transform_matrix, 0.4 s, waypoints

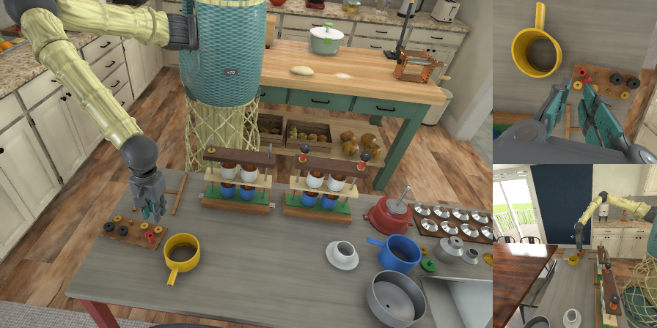R 754 -312 978, -1 1 -100, -49 -87 0, 24. Camera 1343 -193 1674, -73 19 -66, 19 98 7
matrix: 0.871 -0.492 -0.007 0.754 -0.492 -0.871 0.005 -0.312 -0.009 -0.001 -1.000 0.978; gripper: 0.024

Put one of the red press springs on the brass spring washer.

matrix: 0.871 -0.492 0.002 0.773 -0.492 -0.871 0.002 -0.334 0.001 -0.003 -1.000 0.943
